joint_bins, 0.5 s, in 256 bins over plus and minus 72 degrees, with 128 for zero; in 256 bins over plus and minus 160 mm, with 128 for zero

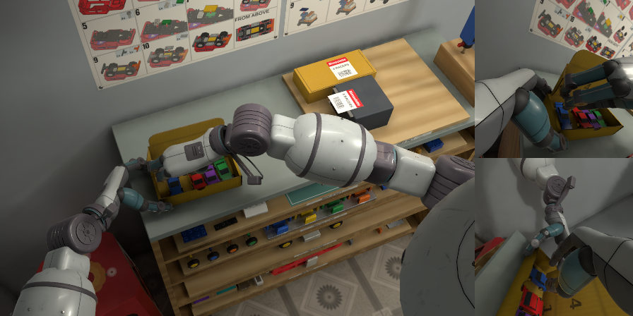R joints 77 17 -64 97 57 -50 -33, 705 229 869, 39 22 -89, -5 97 22, 27, tips 21 34 153, 30 82 155, 6 82 155. L joints 34 51 -17 101 90 -35 22, 703 273 829, 8 -82 -57, -100 -7 -4, 90, tips 21 -3 153, 29 -113 155, 6 -113 154. Torso joints 444. Base. Camera 62 267 1863, 53 -16 -83, -28 -96 0

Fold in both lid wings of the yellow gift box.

128 127 129 130 124 124 136 63 128 127 128 128 130 128 128 129 128 128 128 128 128 128 128 128 159 128 128 128 128 128 128 129 128 128 128 128 128 128
